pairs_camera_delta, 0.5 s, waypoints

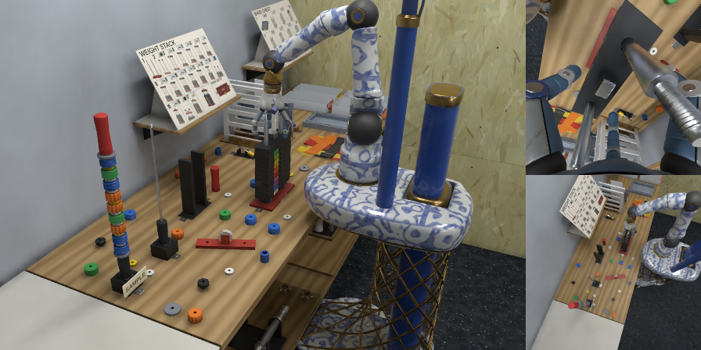R 26 -153 1789, -3 88 47, -90 -23 37, 96, tips 0 -56 146, 49 28 147, -48 28 146. Base. Camera 955, 0 -89 -46

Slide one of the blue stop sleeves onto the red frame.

position x=+0 y=-8 z=-4 rotation rx=-0.1 ry=+0.0 rz=-0.1 grip=-1 thumb thumb_x=+0 thumb_y=-1 thumb_z=+0 index index_x=+0 index_y=+0 index_z=-1 middle middle_x=+0 middle_y=+0 middle_z=+0 | base forward=+0 left=+0 turn_left=+0.0
